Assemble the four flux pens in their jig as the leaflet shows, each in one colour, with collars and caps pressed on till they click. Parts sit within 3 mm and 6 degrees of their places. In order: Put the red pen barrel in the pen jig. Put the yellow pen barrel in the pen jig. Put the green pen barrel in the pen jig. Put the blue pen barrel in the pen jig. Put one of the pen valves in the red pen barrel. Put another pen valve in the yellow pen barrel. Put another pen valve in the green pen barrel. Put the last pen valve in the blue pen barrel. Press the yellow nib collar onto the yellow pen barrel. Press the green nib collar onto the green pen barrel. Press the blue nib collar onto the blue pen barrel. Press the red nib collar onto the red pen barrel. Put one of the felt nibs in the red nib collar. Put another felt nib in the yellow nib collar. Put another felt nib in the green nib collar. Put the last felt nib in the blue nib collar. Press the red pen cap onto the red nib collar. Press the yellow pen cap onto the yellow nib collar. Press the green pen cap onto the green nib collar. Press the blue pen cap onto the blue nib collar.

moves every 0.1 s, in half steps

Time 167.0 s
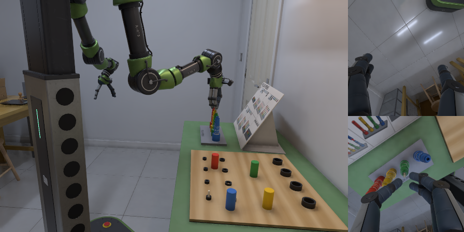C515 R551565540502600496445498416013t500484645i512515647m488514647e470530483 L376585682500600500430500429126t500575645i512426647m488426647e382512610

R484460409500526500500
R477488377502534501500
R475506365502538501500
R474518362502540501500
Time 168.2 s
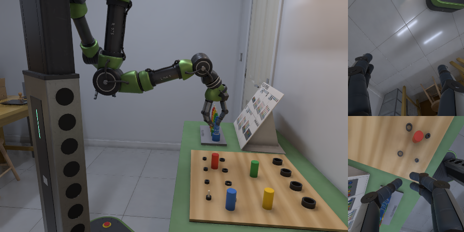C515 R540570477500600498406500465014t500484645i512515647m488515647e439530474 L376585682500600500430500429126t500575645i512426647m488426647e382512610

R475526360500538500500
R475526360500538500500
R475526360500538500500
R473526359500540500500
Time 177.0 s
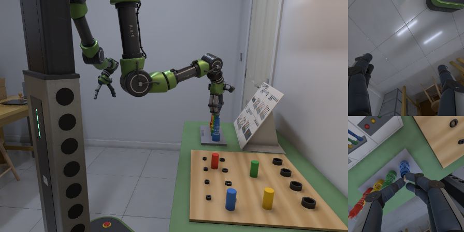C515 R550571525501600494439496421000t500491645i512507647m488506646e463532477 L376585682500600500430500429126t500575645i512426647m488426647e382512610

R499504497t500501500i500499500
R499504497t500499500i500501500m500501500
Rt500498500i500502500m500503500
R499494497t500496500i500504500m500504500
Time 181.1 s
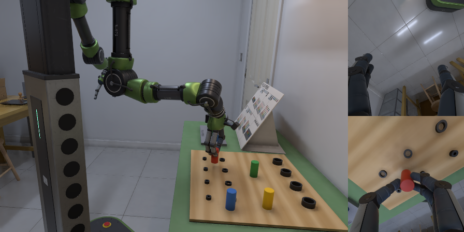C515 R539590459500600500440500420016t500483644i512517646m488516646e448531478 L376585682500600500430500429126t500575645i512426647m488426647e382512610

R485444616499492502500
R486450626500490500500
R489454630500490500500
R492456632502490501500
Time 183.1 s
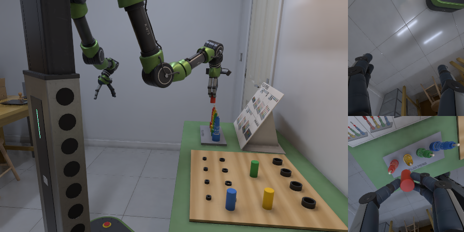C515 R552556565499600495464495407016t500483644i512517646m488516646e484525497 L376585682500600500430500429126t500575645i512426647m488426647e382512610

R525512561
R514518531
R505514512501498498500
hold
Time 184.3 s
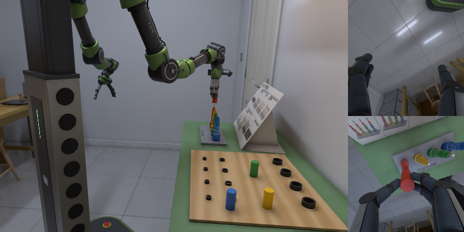C515 R556559574499600495466495406016t500483644i512517646m488516646e488522503 L376585682500600500430500429126t500575645i512426647m488426647e382512610

hold
hold
R499510497503500499500
R500520496
R499534495503500499500
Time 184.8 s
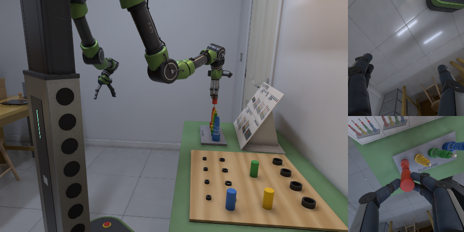C515 R556561574499600496466496406016t500483644i512517646m488516646e487522502 L376585682500600500430500429126t500575645i512426647m488426647e382512610

R500542496
R499542497
R499540497
R499534497
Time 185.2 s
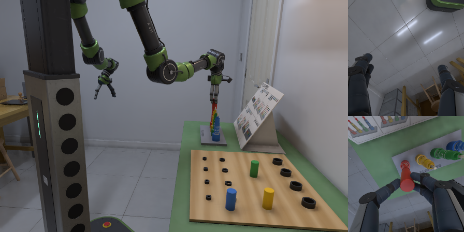C515 R556567573499600496466496406016t500483644i512517646m488516646e486523501 L376585682500600500430500429126t500575645i512426647m488426647e382512610

R499532497
R499528497
R499526497
R499522497
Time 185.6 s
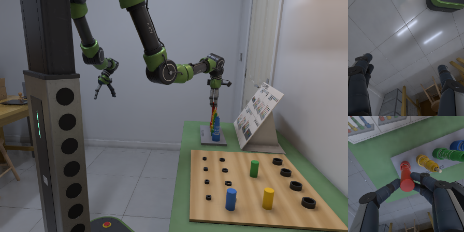C515 R556572573500600496466496406016t500483644i512517646m488516646e486523501 L376585682500600500430500429126t500575645i512426647m488426647e382512610

R499518497
R499516497
R500512496
R500500496
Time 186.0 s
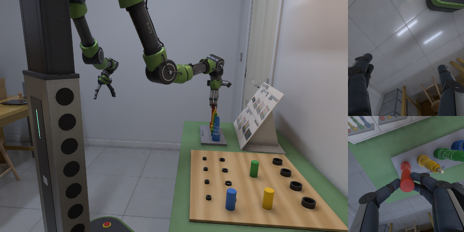C515 R556573574500600497466497406016t500483644i512517646m488516646e486523501 L376585682500600500430500429126t500575645i512426647m488426647e382512610

R500490496
R500488496
hold
hold
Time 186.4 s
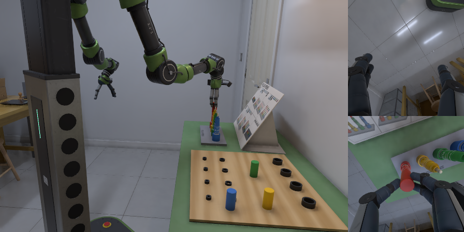C515 R556572573500600496466496406016t500483644i512517646m488516646e486523501 L376585682500600500429500429126t500575645i512426647m488426647e382512610

hold
Rt500519493i500480492m500483493
hold
hold
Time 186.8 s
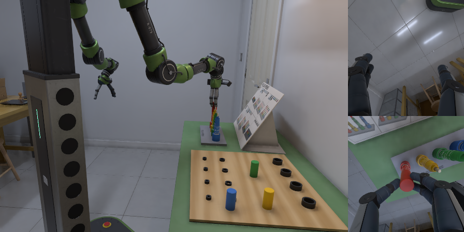C515 R556571573500600496466497406016t500482645i512516646m488515646e486523501 L376585682500600500430500429126t500575645i512426647m488426647e382512610

R499502497t500510496i500490496m500491497
R499504497t500501500i500501500m500501500
R499506497t500499500i500502500m500502500
R499502497t500498500i500503500m500503500
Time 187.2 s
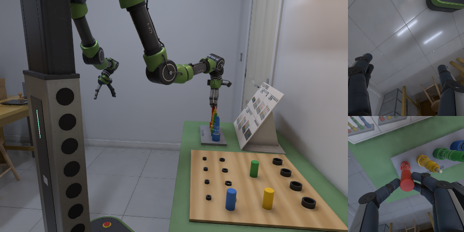C515 R556572573500600496466496406020t500481645i512519647m488518646e486523501 L376585682500600500430500429126t500575645i512426647m488426647e382512610

Rt500497500i500503500m500503500
Rt500492500i500507500m500508500
R499492497t500492500i500507500m500508500
R500480496t500495500
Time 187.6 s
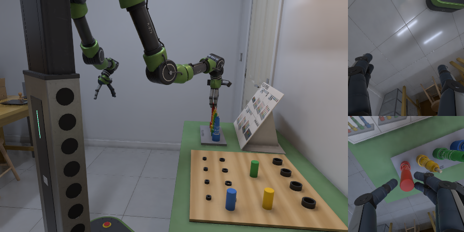C515 R556572573500600496466496406035t500473645i512525647m488525646e486523501 L376585682500600500430500429126t500575645i512426647m488426647e382512610

R501450491
R501424478
R504422442502502501500
R505438404
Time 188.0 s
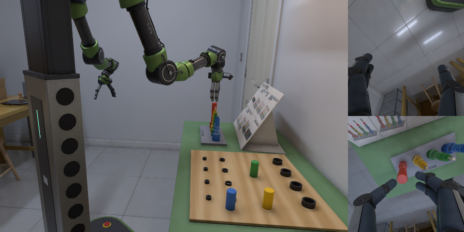C515 R556561569500600497465497406037t500473645i512527647m488527646e486523500 L376585682500600500430500429126t500575645i512426647m488426647e382512610

R506468374
R507492361500502500500
R508510356
R509518354500502500500
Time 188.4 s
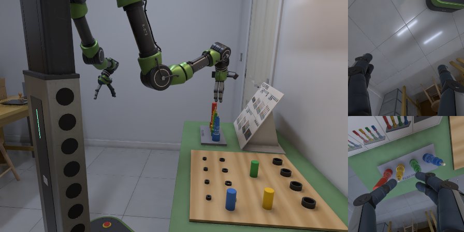C515 R557560547500600498464498407037t500473645i512527647m488527646e481527490 L376585682500600500430500429126t500575645i512426647m488426647e382512610

R508522356
R508524356500502500500
R508524356
R509522354500502500500
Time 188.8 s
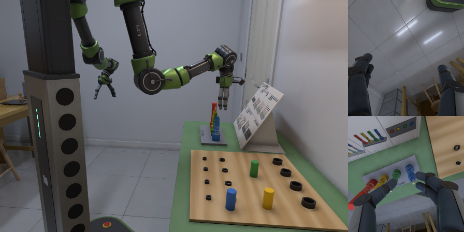C515 R559563523500600498464498407037t500473645i512527647m488527646e475530481 L376585682500600500430500429126t500575645i512426647m488426647e382512610

R509522354
R508524356500502500500
R508524356
R508524356500502500500
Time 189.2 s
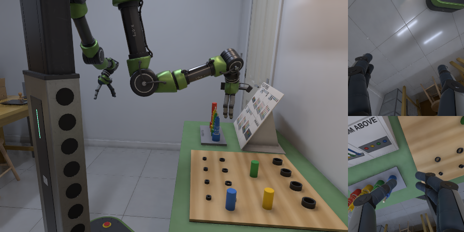C515 R560567500500600499463499407037t500473645i512527647m488527646e471531476 L376585682500600500430500429126t500575645i512426647m488426647e382512610

R508524356
R508522356500502500500
R508522356
R509524354498504499500
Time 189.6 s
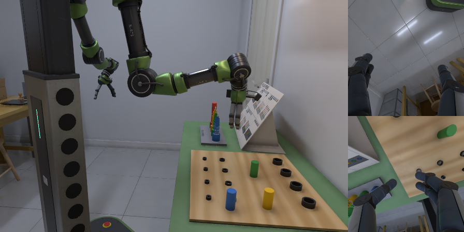C515 R562571477500600500462500408037t500473645i512527647m488527646e471531473 L376585682500600500430500429126t500575645i512426647m488426647e382512610

R509524354
R506524355
R506522355499502502500
R506522355
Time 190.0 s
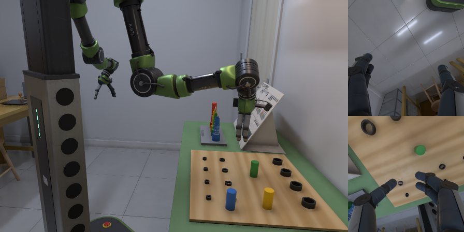C515 R563575454500600500460499408037t500473645i512527647m488527646e475530468 L376585682500600500430500429126t500575645i512426647m488426647e382512610

R508522356500502500500
R508522356500502500500
R508522356
R506522355500502500500
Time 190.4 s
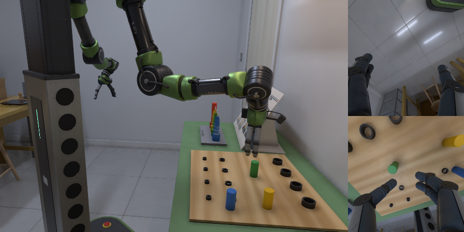C515 R565579430500600500460500409037t500473645i512527647m488527646e483527459 L376585682500600500430500429126t500575645i512426647m488426647e382512610

R506524355
R507526358498504499500
R505526364
R505528376
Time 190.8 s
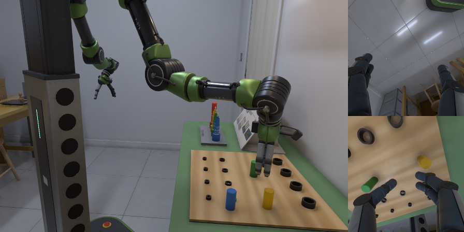C515 R566583408500600500458500409037t500473645i512527647m488527646e491521447 L376585682500600500430500429126t500575645i512426647m488426647e382512610

R503526404
R502524434500500500500
R501516463
hold
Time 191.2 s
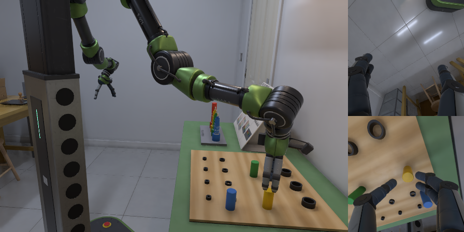C515 R567587397500600501458500409037t500473645i512527647m488527646e497514438 L376585682500600500430500429126t500575645i512426647m488426647e382512610

hold
hold
hold
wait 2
R496500500
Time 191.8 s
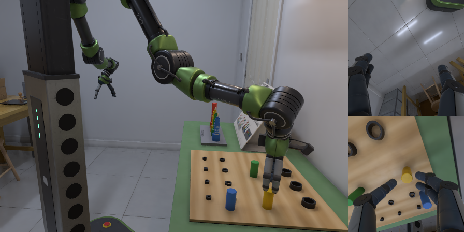C515 R567588397500600500458500409037t500473645i512527647m488527646e497514437 L376585682500600500429500429126t500575645i512426647m488426647e382512610

hold
hold
R497498501
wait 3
R497520501t500503500i500496500m500497500
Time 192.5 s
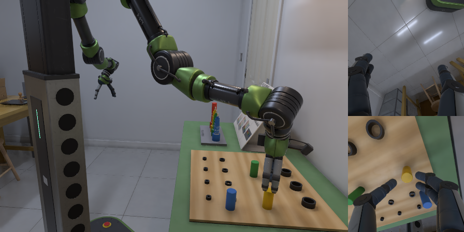C515 R567588397500600500458500409037t500473645i512527647m488527646e497514437 L376585682500600500430500429126t500575645i512426647m488426647e382512610

R496538500t500504500i500495500m500496500
R496548500i500495500
R497542498t500504500i500495500m500496500
R497528501t500504500i500495500m500496500
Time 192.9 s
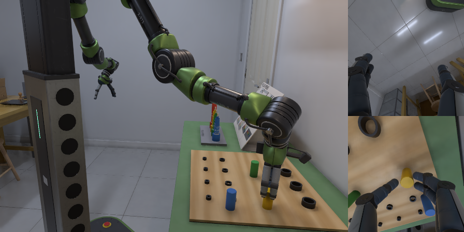C515 R567594397500600500458500409028t500477645i512521647m488523646e498513436 L376585682500600500430500429126t500575645i512426647m488426647e382512610

R498514499t500504500i500495500m500496500
Rt500504500i500495500m500496500
Rt500504500i500499500m500496500
Rt500499501m500496501
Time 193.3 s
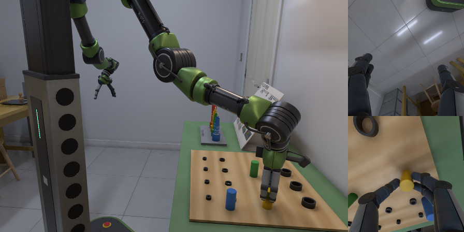C515 R567596397500600500458500409021t500481645i512518647m488518646e499512436 L376585682500600500430500429126t500575645i512426647m488426647e382512610

Rt500498500m500496500
R497488501t500505498i500495498m500498499
R498468503t500515494i500489496m500492496
R498444520500498500500t500519493i500486496m500490496
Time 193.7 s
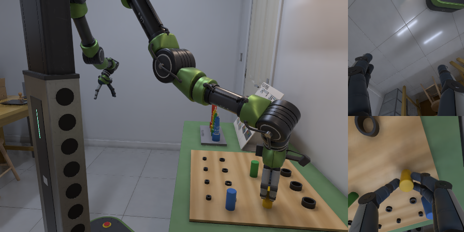C515 R567594397500600500458500409018t500481645i512518646m488517646e498513436 L376585682500600500430500429126t500575645i512426647m488426647e382512610

R495422548500494500500t500516494i500486496m500489496
R491418583500488500500t500516494i500485495m500488496
R488428611500484500500t500517493i500482493m500486495
R485444628500480500500t500519491i500481492m500484494
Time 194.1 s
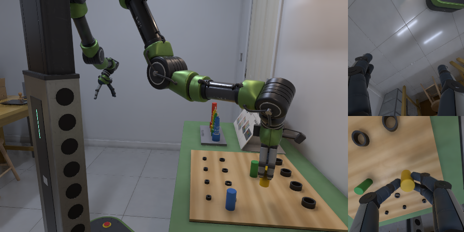C515 R566582408500600500463500407017t500483644i512518647m488517646e492520445 L376585682500600500430500429126t500575645i512426647m488426647e382512610

R485458640500480500500t500520491i500480492
R486466643500478500500
R485470644500478500500m500484493
R486470643500478500500
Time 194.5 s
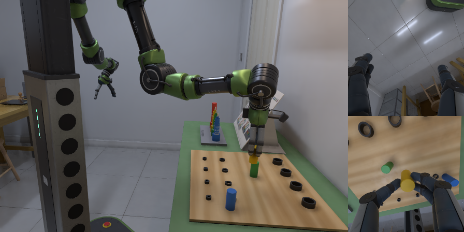C515 R564576431501600499474499403016t500483644i512517647m488516646e485526458 L376585682500600500430500429126t500575645i512426647m488426647e382512610

R486472643500478500500
R486472643500478500500
R486472643500480500500
R486472643502480501500
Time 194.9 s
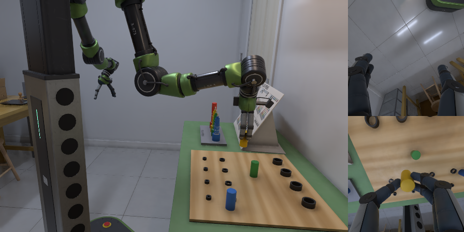C515 R562571454501600498486498401016t500483644i512517647m488516646e479529466 L376585682500600500430500429126t500575645i512426647m488426647e382512610

R486472643502478501500
R487472641502478501500
R486472643500478500500
R489472642500478500500
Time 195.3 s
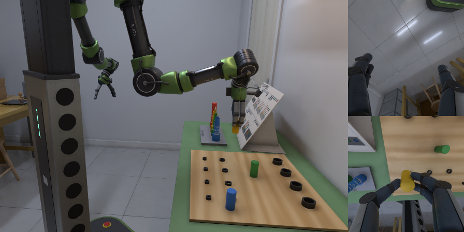C515 R560567478501600497498497400016t500483644i512517647m488516646e476530472 L376585682500600500430500429126t500575645i512426647m488426647e382512610

R489470642500478500500
R489472642502480501500
R486470643503480499500
R486472643503480499500
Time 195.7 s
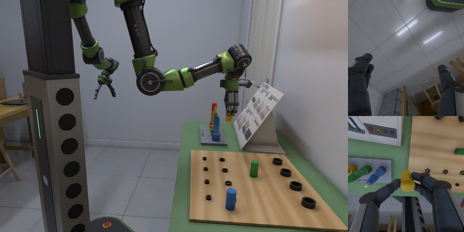C515 R558562501501600497510497401016t500483644i512517647m488516646e477530476 L376585682500600500430500429126t500575645i512426647m488426647e382512610

R486472643501478498500
R487472641500478500500
R489470642500478500500
R486472643500478500500
